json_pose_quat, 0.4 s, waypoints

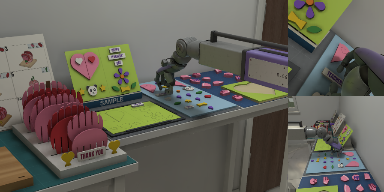R 794 -196 14, 0 1 -100, 94 -34 0, 9, tips 18 27 104, 17 68 105, 6 35 86, -8 31 78, -18 32 70. Base. Camera -221 1232 601, 58 -75 -33, -78 -62 2
{"arm": {"position": [0.794, -0.196, 0.014], "rotation": [0.004, -0.819, -0.573, -0.003], "gripper": 0.009, "thumb": [0.018, 0.027, 0.104], "index": [0.017, 0.068, 0.105], "middle": [0.006, 0.035, 0.086], "ring": [-0.008, 0.031, 0.078], "little": [-0.018, 0.032, 0.070]}, "base": [0.000, 0.000, 0.000]}

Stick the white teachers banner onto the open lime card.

{"arm": {"position": [0.797, -0.206, 0.006], "rotation": [-0.002, -0.822, -0.570, -0.001], "gripper": 0.010, "middle": [0.006, 0.037, 0.087]}}
